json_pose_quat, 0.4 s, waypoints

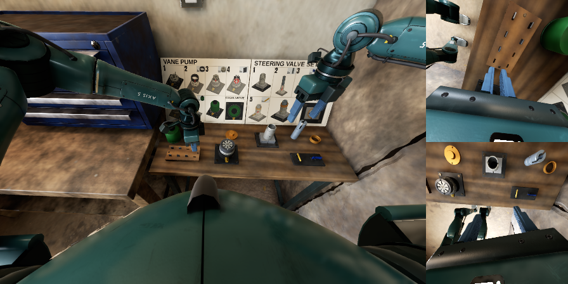R 430 -294 244, -1 1 -100, 21 -98 -1, 70. L 455 56 77, 0 0 -100, 100 9 0, 14. Base. Head -3 51. Camera 106 -3 530, 63 -3 -78, -5 -100 0
{"right": {"position": [0.430, -0.294, 0.244], "rotation": [0.006, -0.994, -0.106, 0.003], "gripper": 0.070}, "left": {"position": [0.455, 0.056, 0.077], "rotation": [0.001, 0.675, 0.738, -0.001], "gripper": 0.014}, "base": [0.000, 0.000, 0.000], "head": [-0.046, 0.887]}

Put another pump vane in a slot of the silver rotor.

{"left": {"position": [0.450, 0.098, 0.047], "rotation": [0.000, 0.736, 0.677, -0.002]}}
